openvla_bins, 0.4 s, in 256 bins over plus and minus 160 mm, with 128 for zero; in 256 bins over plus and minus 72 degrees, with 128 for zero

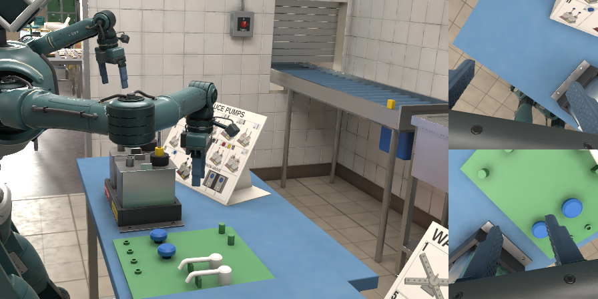R -64 69 1323, -5 96 28, -13 28 -95, 50. L -374 -229 1823, 8 92 38, 71 22 -67, 107. Base. Camera 623, 4 -96 -28

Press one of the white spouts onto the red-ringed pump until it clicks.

148 188 85 128 126 127 117 128 128 128 128 128 128 249 128 128 128
